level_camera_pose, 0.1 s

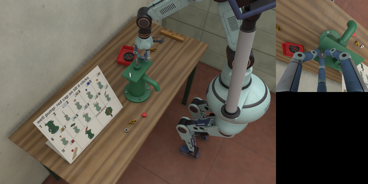R 29 937 931, 1 100 0, -53 0 -85, 15, tips 0 -14 146, 13 9 145, -14 7 146. Base. Camera 1897, 0 80 60, 100 0 0
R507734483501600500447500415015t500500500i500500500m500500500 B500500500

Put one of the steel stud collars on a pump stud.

R507735483501600500447500415000t499512494i487492493m517491490
